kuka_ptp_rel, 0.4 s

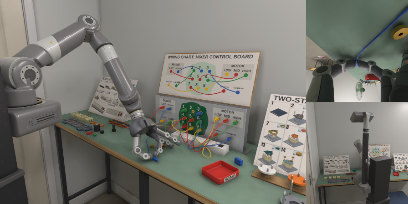R joints 0 56 -46 126 36 6 -35, 300 -412 11, -22 -50 -83, 85 -51 8, 4, tips 0 -16 159, 30 125 157, 0 12 161, -30 124 157. Torso joints 824. Base. Camera -404 -715 416, 90 39 -22, 39 -92 -1

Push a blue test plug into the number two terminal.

PTP_REL {A1 -0.22, A2 -0.19, A3 -0.30, A4 0.08, A5 -0.16, A6 0.25, A7 -0.07}
GRIP(0.0)
SET_thumb({thumb_x 0.0, thumb_y 10.1, thumb_z -5.8})
SET_index({index_x 0.0, index_y -9.2, index_z 7.1})
SET_middle({middle_x 0.0, middle_y -14.1, middle_z -9.1})
SET_ring({ring_x 0.0, ring_y -10.3, ring_z 7.8})
